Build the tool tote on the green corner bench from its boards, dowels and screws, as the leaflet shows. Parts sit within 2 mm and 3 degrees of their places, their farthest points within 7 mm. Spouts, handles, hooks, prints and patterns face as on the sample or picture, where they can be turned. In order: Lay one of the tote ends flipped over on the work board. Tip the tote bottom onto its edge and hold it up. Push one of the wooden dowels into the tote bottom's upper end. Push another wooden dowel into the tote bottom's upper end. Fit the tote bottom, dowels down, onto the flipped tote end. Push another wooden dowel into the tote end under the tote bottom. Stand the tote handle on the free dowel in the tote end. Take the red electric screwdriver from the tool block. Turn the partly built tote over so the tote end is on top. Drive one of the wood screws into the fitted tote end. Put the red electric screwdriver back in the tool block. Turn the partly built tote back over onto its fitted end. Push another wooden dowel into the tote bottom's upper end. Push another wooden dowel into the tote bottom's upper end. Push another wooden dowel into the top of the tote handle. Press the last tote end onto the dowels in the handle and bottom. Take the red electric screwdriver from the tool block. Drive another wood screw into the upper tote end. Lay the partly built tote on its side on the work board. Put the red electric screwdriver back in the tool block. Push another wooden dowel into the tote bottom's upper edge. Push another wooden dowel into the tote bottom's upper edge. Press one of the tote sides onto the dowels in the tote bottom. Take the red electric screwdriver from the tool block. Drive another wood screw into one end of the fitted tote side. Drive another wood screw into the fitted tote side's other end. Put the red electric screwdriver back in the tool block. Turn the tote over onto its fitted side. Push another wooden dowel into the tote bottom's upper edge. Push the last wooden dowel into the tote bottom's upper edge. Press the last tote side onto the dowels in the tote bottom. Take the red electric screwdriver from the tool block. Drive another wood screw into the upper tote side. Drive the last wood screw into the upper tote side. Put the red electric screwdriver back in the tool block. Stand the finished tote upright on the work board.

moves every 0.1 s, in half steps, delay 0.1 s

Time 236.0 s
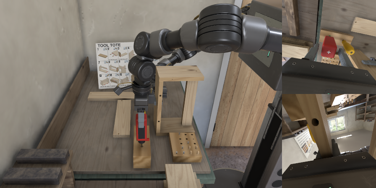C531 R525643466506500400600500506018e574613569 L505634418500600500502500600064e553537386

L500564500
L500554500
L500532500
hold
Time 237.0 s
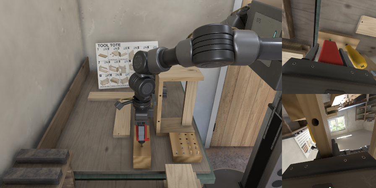C531 R525643466506500400600500506018e574613569 L506647418500600500502500600064e551548387

hold
L500500500500500500460
L500500498500500500490
L500500498500500500490
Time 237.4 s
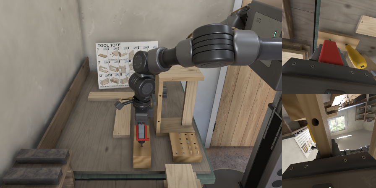C531 R525643466506500400600500506018e574613569 L506647418500600500502500600042e551548387

L500500498500500500490
hold
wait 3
L500478500
L500454500
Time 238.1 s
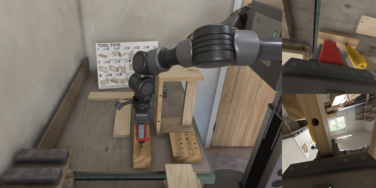C531 R525643466506500400600500506018e574613569 L506647418500600501502499600042e551548387

L500426500
L500412500
L500416500
L500438500
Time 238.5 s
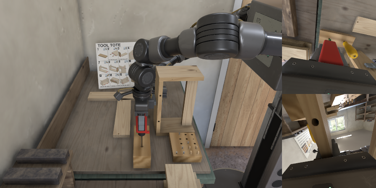C531 R525643466506500400600500506018e574613569 L506635418500600500502500600042e552540385

L500466500
L500484500
hold
hold
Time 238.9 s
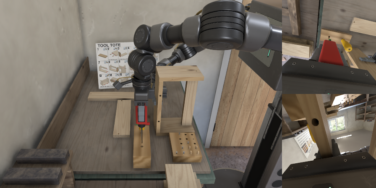C531 R525643466506500400600500506018e574613569 L506626418500600500502500600042e553534385

hold
hold
hold
L500500502
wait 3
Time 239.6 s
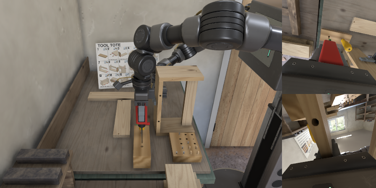C531 R525643466506500400600500506018e574613569 L506627418500600500502500600042e553535385

L517496504500502500500
L539496510500506500500
L566496518500508502500
L585496524500510500500
